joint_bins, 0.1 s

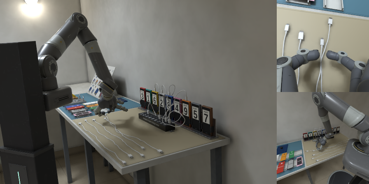R joints -9 53 -33 132 -44 -77 115, 523 -21 52, 49 46 -74, 78 -61 14, 15, tips 0 -20 158, 30 125 157, 0 18 161, -30 124 157. Torso joints 869. Base. Camera -991 -1081 537, 86 47 -19, 46 -88 -7

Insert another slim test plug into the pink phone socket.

128 129 129 127 129 129 128 26 128 128 128 128 128 128 128 128 128 128 128 128 128 128 128 128
